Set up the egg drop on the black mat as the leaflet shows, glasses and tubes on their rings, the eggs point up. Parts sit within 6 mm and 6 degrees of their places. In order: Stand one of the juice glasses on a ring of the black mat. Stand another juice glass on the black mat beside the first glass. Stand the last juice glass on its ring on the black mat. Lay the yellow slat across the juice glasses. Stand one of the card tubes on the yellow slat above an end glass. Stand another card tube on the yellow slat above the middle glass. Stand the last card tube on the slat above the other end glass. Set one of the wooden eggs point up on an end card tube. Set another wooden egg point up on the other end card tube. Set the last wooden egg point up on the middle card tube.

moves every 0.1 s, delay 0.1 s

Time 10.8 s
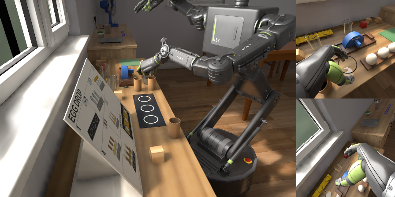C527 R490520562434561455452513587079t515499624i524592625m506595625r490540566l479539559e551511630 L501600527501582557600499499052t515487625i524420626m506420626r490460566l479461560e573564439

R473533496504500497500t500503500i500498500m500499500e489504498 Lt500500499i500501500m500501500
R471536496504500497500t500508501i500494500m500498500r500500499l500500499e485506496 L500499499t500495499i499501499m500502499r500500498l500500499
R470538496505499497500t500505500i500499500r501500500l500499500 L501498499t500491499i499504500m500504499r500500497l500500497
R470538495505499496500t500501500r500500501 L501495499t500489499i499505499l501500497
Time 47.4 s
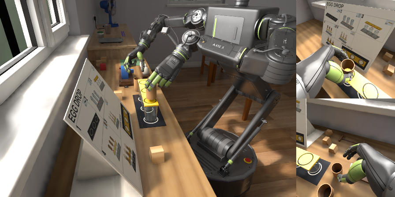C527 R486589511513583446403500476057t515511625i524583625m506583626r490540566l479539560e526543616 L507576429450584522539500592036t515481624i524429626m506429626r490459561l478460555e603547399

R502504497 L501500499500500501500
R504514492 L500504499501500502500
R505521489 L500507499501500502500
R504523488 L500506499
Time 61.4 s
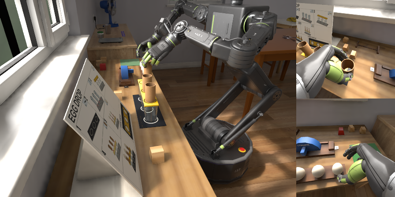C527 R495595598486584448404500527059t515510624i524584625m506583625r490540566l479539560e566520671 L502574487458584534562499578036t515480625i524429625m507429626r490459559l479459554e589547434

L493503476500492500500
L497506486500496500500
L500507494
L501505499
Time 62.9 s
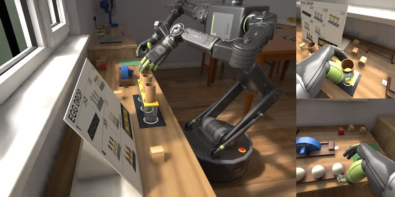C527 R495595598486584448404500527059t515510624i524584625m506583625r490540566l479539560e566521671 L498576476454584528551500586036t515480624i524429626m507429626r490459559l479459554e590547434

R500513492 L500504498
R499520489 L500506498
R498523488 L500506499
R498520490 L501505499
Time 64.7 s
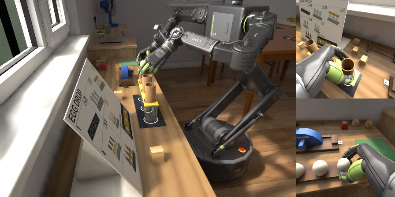C527 R493607592486584448404501527038t515519625i524572625m506573625r490540565l478539559e561535669 L498579476454584528551499586057t514490625i524417626m506418626r490459561l478460555e590548434

R501484498r500500497l501501497 L500468488t501499500r500500502l500500502e501482495
R501475495r500500497 L498466476r500500502e507481491
R501468483l500500498 L497467466l500500502e510483490
R501465469500499500500t501506499r500501498l500500498 L496469460501500501500r500500502e513485489
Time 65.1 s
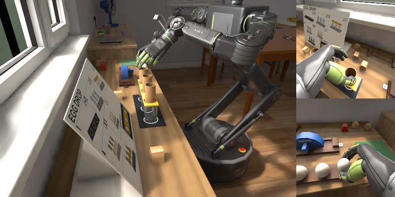C527 R493600590485584448404500528038t515519625i524571626m506573625r490540561l479540555e561533669 L497565469454584528551499586058t515490624i524416625m506416626r490459564l478460557e593540431

R502468459500498500500 L495470456501500502500r500501501l500500502e513486490
R502472455500497500500 L495470456r500501501e513488491
R502477452500497500500r499501499l500501499 L496474462500500501500l501500501e509490494
R502480451500497500500 L497479469l501501501e506492496
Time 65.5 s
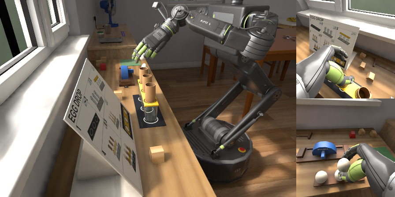C527 R494587573487584448403500524038t515519625i524571626m506573625r490541559l479540554e551548661 L495553450452583529551500586058t515489624i524416625m506416626r490460566l478460559e598535427

R502482450500496500500 L498484476500499501500e504492497
R502483450500496500500 L499488484
R502484449500496500500e467520451 L500493492500500501500
R502485450500496501500e470512450
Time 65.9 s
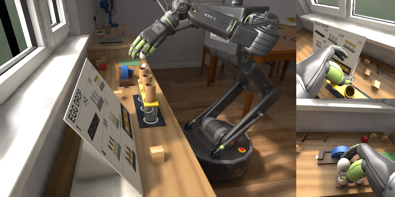C527 R495579551490584447402501519038t515519625i524571626m506573625r490542559l478541553e536561641 L494547441452583529551500586058t515489624i524416625m506416626r490460566l479461560e599532426

R502487450500496501500e474509449
R503488450500496500500e477506448
R502487449500496500500e480501448
R502488449500496500500e483499449
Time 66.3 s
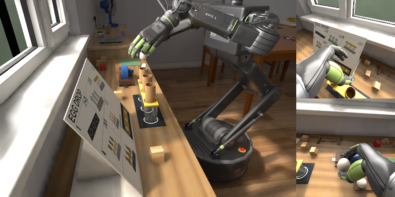C527 R496574529493584447401500513038t515519625i524571626m506573625r490542559l478541553e526564619 L494547441451582529551500586058t515489624i524416625m506416626r490460566l479461560e599532426

R502488450500496501500e487496451
R502488450500496501500e490494452
R502487450499496500500e494493452
R502489451499496500500e497491452
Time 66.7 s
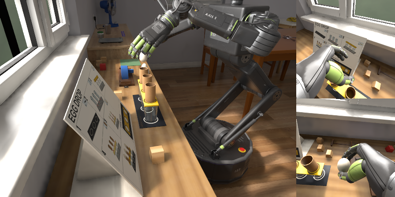C527 R497570506496585447400500507038t515519625i524571626m506573625r490542559l478541553e522561597 L494547441451582529551500586058t515489624i524416625m506416626r490460566l479461560e599533426

R502489450500497500500e499488453
R502490452500497501500e501486455
R502492459
R501496469
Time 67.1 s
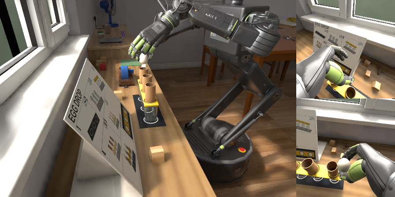C527 R498566487499585447400500502038t515519625i524571626m506573625r490542559l478541553e522557582 L494547441451582529551500586058t515489624i524416625m506416626r490460566l479461560e599533426

R501500484499500500500
R501503496
R500503501
hold
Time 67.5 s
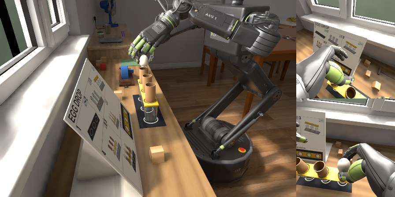C527 R498566478499585447400500501038t515519625i524571626m506573625r490542559l478541553e523556574 L494547441451582529551500586058t515489624i524416625m506416626r490460566l479461560e599533426

hold
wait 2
R501499502
R501499503 L501499503
R500499503
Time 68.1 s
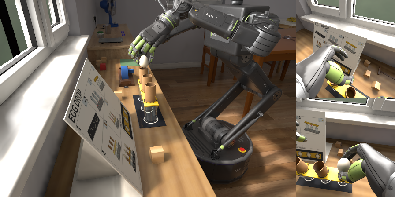C527 R498567478499584447400500502038t515519625i524571626m506573625r490542559l478541553e523556574 L494547441451582529551500586058t515489624i524416625m506416626r490460566l479461560e599533426

hold
hold
R501502502499500500500
R501505502
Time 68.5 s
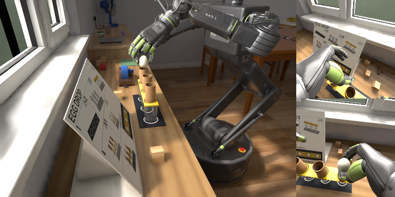C527 R498567478499584446400500502038t515519625i524571626m506573625r490542559l478541553e523557575 L494547441451582529551500586058t515489624i524416625m506416626r490460566l479461560e599533426

R500507502499500501500
R500507501
R501505501
R501503501
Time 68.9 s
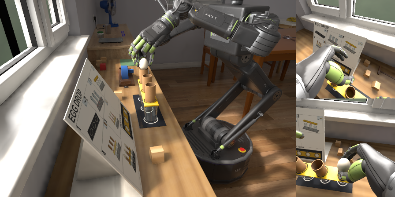C527 R498570478499584445400499502038t515519625i524571626m506573625r490542559l478541553e524558576 L494547441451582529551500586058t515489624i524416625m506416626r490460566l479461560e599533426

R500502502
R500501502
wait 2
R501500501t500503500i500499500m500498500
Rt499500500i500499500m500499500
Rt500498500i500502500m500502500
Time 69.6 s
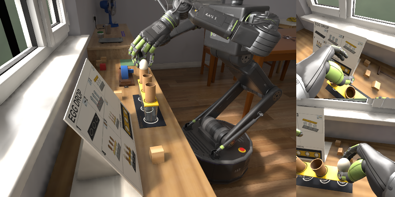C527 R498571478498584445400499502039t515518625i524572626m506573626r490542559l478541553e524559576 L494547441451582529551500586058t515489624i524416625m506416626r490460566l479461560e599533426

Rt500496500i500504500m500504500
R501499501t500490500i500513500m500511500r500500502l500500502
R500495501m500511500l500499504
R500485501t500494500m500507500
R501478504r500500502l501499504 L500498502
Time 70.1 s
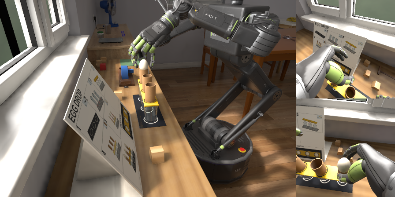C527 R498570478499584445400499502059t515510625i524583626m506583626r490542561l478540556e524558575 L494547441451582529551500586058t515489624i524416625m506416626r490460566l479461560e599533426

R501484518i499500500r500500502l501499503e494493513 L501497506
R500497535 L502497513
R500506546r500500502 L503501528500502500500
R500510550500500499500r500500502 L503507540500504500500
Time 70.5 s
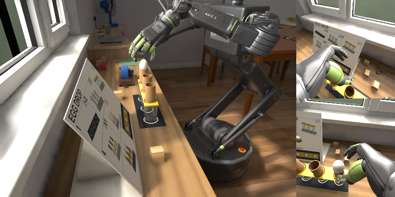C527 R498566488498584445400499502061t515509625i524584626m506584626r490542563l479539559e522559587 L494547445451582529551500586058t515489624i524416625m506416626r490460566l479461560e598533427

R500511550 L504511546500507500500
R500512549r500499501e505510549 L505513548500508500500
R501513549r500499501e507506552 L505514548500509500500
R501514549e511504553 L504515548500510500500
